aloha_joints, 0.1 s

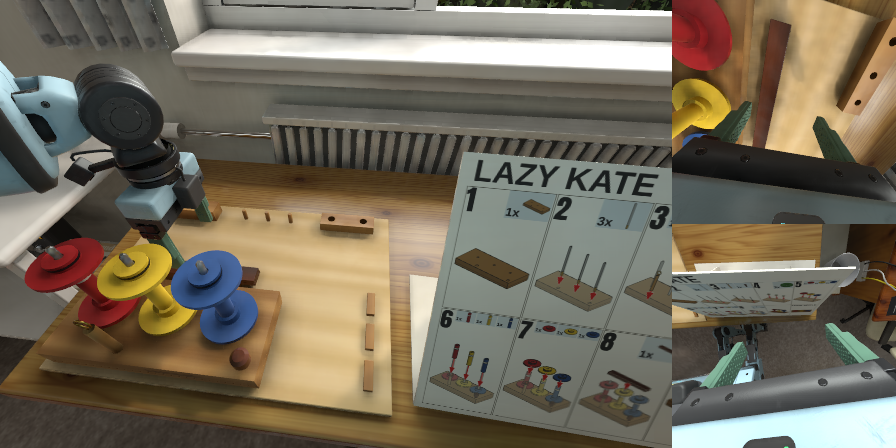R joints 49 115 28 110 -49 115 -147, 320 -418 342, 0 0 -100, 0 -100 0, 110. L joints 140 41 -103 99 100 -84 137, 551 211 68, 0 0 -100, 99 -16 0, 87. Torso joints 248. Base. Head -3 46. Camera 242 -4 409, 69 -3 -72, -5 -100 0
[2.444, 0.714, -1.801, 1.720, 1.738, -1.473, 2.390, 0.79, 0.860, 2.010, 0.487, 1.922, -0.848, 2.012, -2.559, 1.00, 0.248, 0.000, 0.000, 0.000, -0.048, 0.807]

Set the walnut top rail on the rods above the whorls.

[2.417, 0.717, -1.815, 1.729, 1.709, -1.439, 2.396, 0.79, 0.861, 2.012, 0.488, 1.919, -0.846, 2.014, -2.559, 1.00, 0.247, 0.000, 0.000, 0.000, -0.049, 0.807]
